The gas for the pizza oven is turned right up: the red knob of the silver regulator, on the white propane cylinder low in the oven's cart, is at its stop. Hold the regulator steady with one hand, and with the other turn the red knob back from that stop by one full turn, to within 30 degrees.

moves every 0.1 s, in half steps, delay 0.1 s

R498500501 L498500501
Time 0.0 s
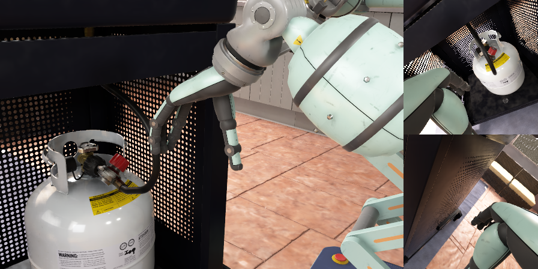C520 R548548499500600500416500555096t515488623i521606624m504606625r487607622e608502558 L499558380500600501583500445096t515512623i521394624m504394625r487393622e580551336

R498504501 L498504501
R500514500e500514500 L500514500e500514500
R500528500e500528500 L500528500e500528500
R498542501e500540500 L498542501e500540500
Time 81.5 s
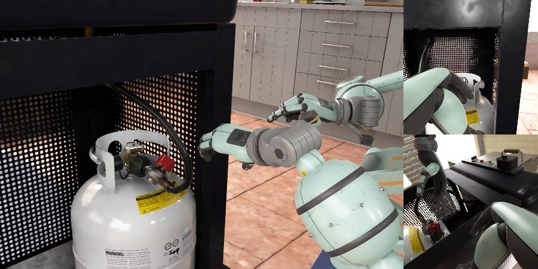C520 R545578475420557517441428463036t515512624i515581625m506544574r490540566e619573557 L512580438493573568581544461059t515490624i521416625m504416625r487417622e583606355

L460480544493512552500
L463482541494512550500
L470486532496510538500
L479490522497506525500
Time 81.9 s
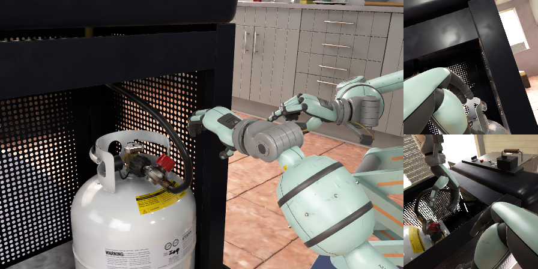C520 R545578475420557517441428464036t515512624i515581625m506544574r490540566e619573557 L503576448472569566556568452059t515490624i521416625m504416625r487417622e576605357

L489496511499502513500
hold
hold
hold
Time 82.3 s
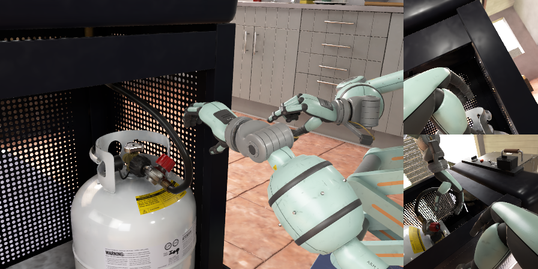C520 R545578475420557517441428463036t515512624i515581625m506544574r490540566e619573557 L501575450467567566549572451059t515490624i521416625m504416625r487417622e576605358

hold
Lt500503501i499496501m500506498r500501499
Lt500510501i498489501m501522488r501517494
Lt500517500i496482499m501534470r502538475
Lt500518498i495483497m502531458r502539457
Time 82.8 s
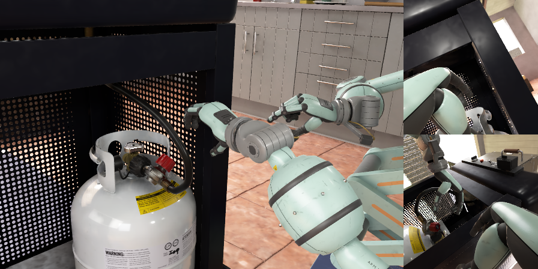C520 R545578475420557517441428463036t515512624i515581625m506544574r490540566e619573557 L501575450467567566549572451063t515500625i519405626m505439612r486436614e576605358

Lt500513498m501518466r504525455
Lm501506480r502508473
Lm501501491
Lm500500495r500500495
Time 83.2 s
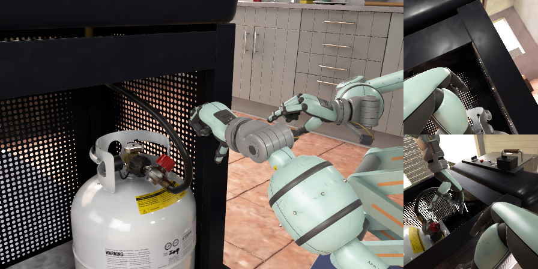C520 R545578475420557517441428464036t515512624i515581625m506544574r490540566e619573557 L501575450467567566549572451072t515512623i515395623m506456577r490461571e576605358

Lr500499495
hold
hold
hold
hold
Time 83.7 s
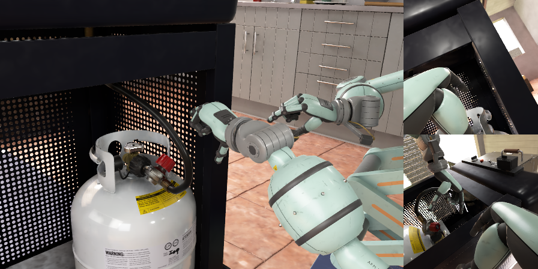C520 R545578475420557517441428463036t515512624i515581625m506544574r490540566e619573557 L501575450467567566549572451072t515512623i515395623m506456574r490460566e576605358

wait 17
Lt500493502i500508502
Lt500490502i500512502
Lt500487501i500514501
Lt500488500i500512500
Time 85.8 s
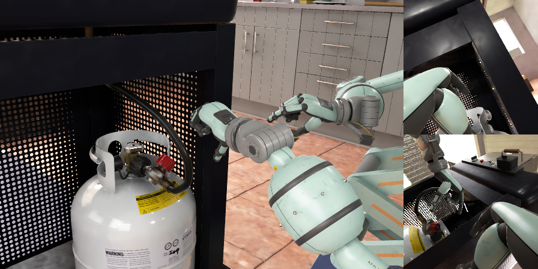C520 R545578475420557517441428463036t515512624i515581625m506544574r490540566e619573557 L501575450467567566549572451054t515501625i515408625m506456574r490460566e576605358

Lt500490500i500511500
Lt500491500i500510500
Lt500490500i500511500
Lt500490500i500511500
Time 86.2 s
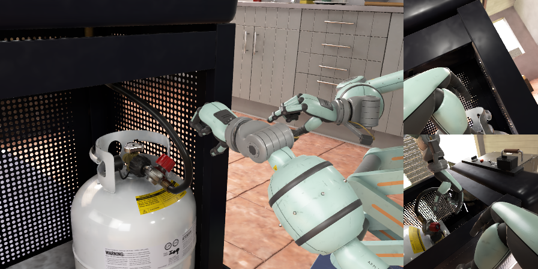C520 R545578475420557517441428463036t515512624i515581625m506544574r490540566e619573557 L501575450467567566549572451038t515490625i515420625m506456574r490460566e576605358

Lt500490500i500505500
Lt500491500i500505500
Lt500499500i500505500
Lt501487497i502518496m500500498r500499498
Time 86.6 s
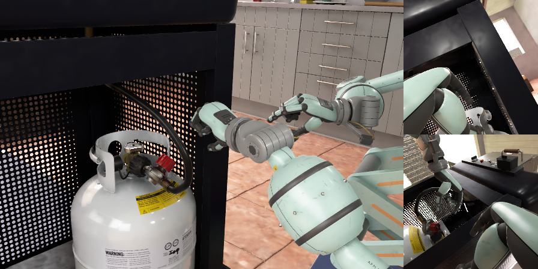C520 R545578475420557517441428463036t515512624i515581625m506544574r490540566e619573557 L501575450467567566549572451023t515481625i515429625m506456574r490460566e576605358

Lt500499500i500501500m500500501r499500500
Lt500496500i500502500m500500501r500500501
L496498502t500503501i499492502
L484496504499496498500t500501500
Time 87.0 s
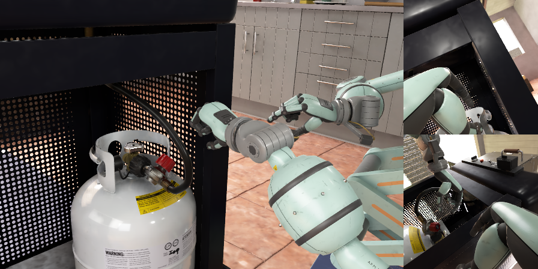C520 R545578475420557517441428463036t515512624i515581625m506544574r490540566e619573557 L501575450467567566549572451018t515476624i516432625m506456574r490460566e575605358

L471494508499490498500
L455492512497486499500
L443490515497482499500
L440488516497480497500e462510561
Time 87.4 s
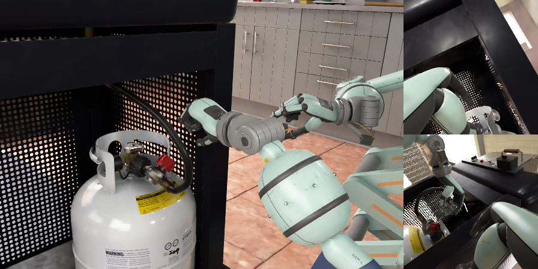C520 R545578475420557517441428464036t515512624i515581625m506544574r490540566e619573557 L492573452462569562554571455020t515477624i516429625m506456574r490460566e569606365

L440488518497478497500e462510565
L440488516497478499500e463504563
L440490516499478498500
L438492519498478496500
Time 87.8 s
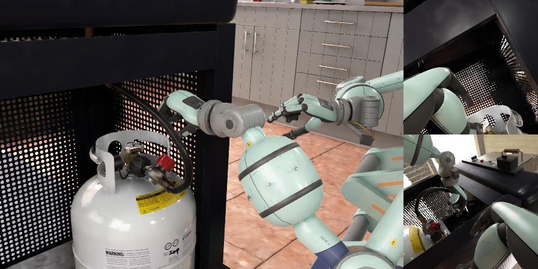C520 R545578475420557517441428464036t515512624i515581625m506544574r490540566e619573557 L479571455454571554562569463020t515477624i516429625m506456574r490460566e561607379

L438494519498480496500
L438494519499480498500
L439496520499478498500
L442502522501478497500
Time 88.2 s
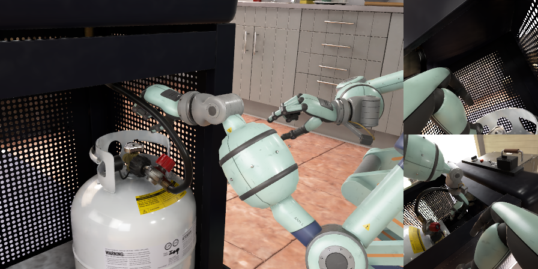C520 R545578475420557517441428463036t515512624i515581625m506544574r490540566e619573557 L465570459448572546569567472020t515477624i516429625m506456574r490460566e554605392

L443508523503480497500
L443516525505480496500
L444520527507480495500
L449526527507480495500
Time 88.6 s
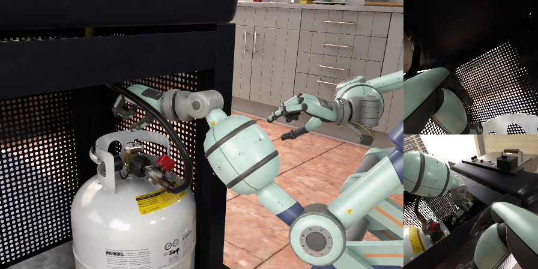C520 R545578475420557517441428464036t515512624i515581625m506544574r490540566e619573557 L453573464445573541575565485020t515477624i516429625m506456574r490460566e552603405

L453528528509482496500
L464526523507486497500e498492533
L476520516506490498500e492492507
L488510507
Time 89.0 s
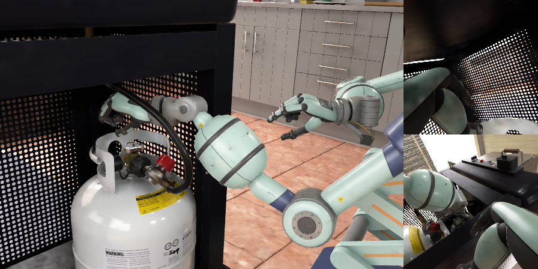C520 R545578475420557517441428464036t515512624i515581625m506544574r490540566e619573557 L445578469442572538577563497020t515477624i516429625m506456574r490460566e551601413

hold
hold
hold
L497504503497500499500
L493506509495500498500
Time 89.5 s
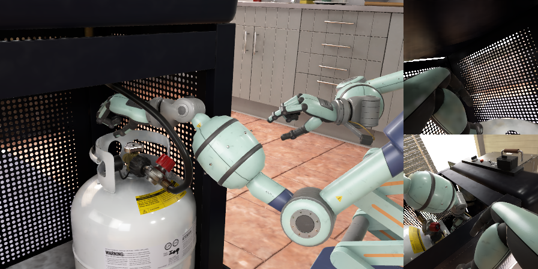C520 R545578475420557517441428464036t515512624i515581625m506544574r490540566e619573557 L445578470442572538577563497020t515477624i516429625m506456574r490460566e551601413

L488510513492498497500
L487512516491498495500
L488514518490498496500
L488514518490500496500
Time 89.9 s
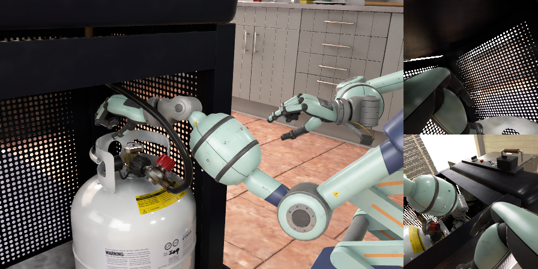C520 R545578475420557517441428464036t515512624i515581625m506544574r490540566e619573557 L442580473444576533579561494020t515477624i516429625m506456574r490460566e548598416

L486514519489500494500
L486514519488500492500
L489516515486502486500
L492516512484504483500
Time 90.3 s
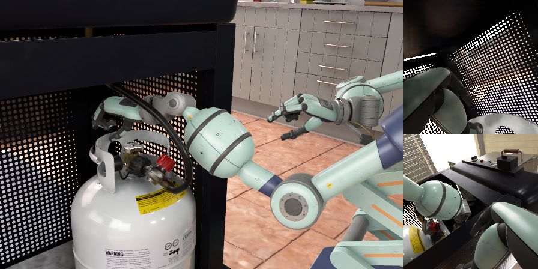C520 R545578475420557517441428464036t515512624i515581625m506544574r490540566e619573557 L440584476448581526582556489020t515477624i516429625m506456574r490460566e545594420

L495514509486504482500
L498514505488506481500
L499512503489506479500
L498510501489506479500
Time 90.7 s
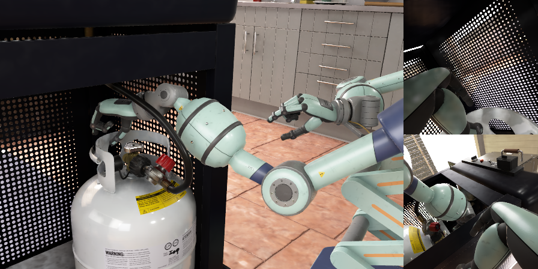C520 R545578475420557517441428464036t515512624i515581625m506544574r490540566e619573557 L440588478463591518589540480020t515477624i516429625m506456574r490460566e540588421

L501508502491506484500
L501506502495504489500
L500504500
L500502500499500498500
